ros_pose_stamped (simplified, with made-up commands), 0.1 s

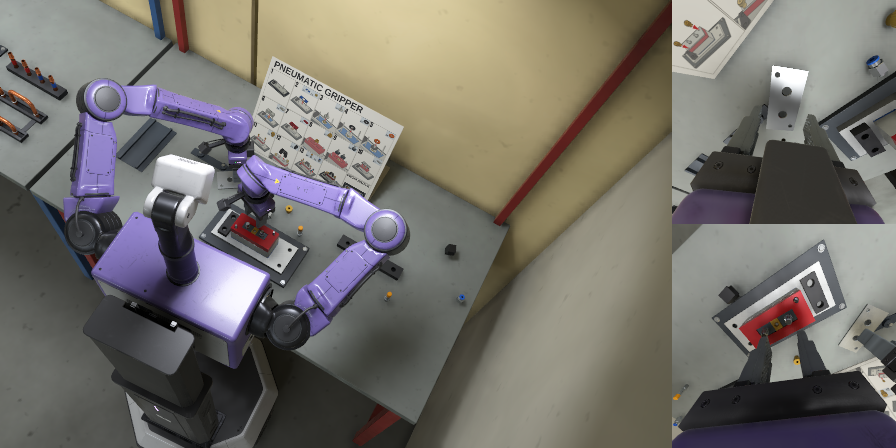R 337 -23 144, 1 0 -100, 44 90 1, 38. L 487 112 67, 0 0 -100, -86 -51 0, 62. Base. Camera -320 -342 1547, 46 8 -88, 40 -91 13
right_pose: {position: {x: 0.3369, y: -0.0235, z: 0.1437}, orientation: {x: 0.224, y: 0.975, z: 0.002, w: 0.002}}
right_gripper: {position: 0.0377}
left_pose: {position: {x: 0.4870, y: 0.1116, z: 0.0672}, orientation: {x: -0.870, y: 0.493, z: 0.000, w: 0.001}}
left_gripper: {position: 0.0615}
base: {forward: 0.0000, left: 0.0000, turn_left: 0.000}

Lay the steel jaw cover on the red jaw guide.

right_pose: {position: {x: 0.3746, y: -0.0821, z: 0.1425}, orientation: {x: 0.304, y: 0.953, z: 0.002, w: 0.003}}
left_pose: {position: {x: 0.4840, y: 0.1090, z: 0.0665}, orientation: {x: -0.874, y: 0.486, z: 0.001, w: 0.000}}
